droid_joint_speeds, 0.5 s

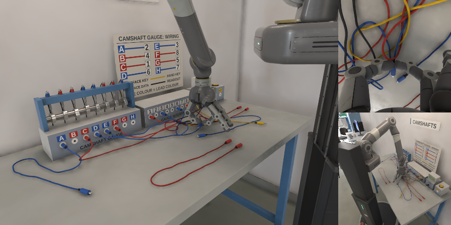R joints 7 65 -30 127 96 33 57, 340 -229 877, 0 0 -100, -97 23 0, 0, tips 0 -14 158, 30 116 164, 0 9 160, -30 118 163. Torso joints 985. Base. Camera 230 698 1255, 25 -91 -33, -97 -25 -4

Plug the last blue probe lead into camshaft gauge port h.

[-0.01, -0.07, -0.02, 0.04, -0.08, -0.01, 0.06, 1.00, 0.000, 0.009, -0.005, 0.000, -0.024, 0.015, 0.000, -0.008, -0.004, 0.000, -0.024, 0.016, 0.000, 0.000, 0.000, 0.000]
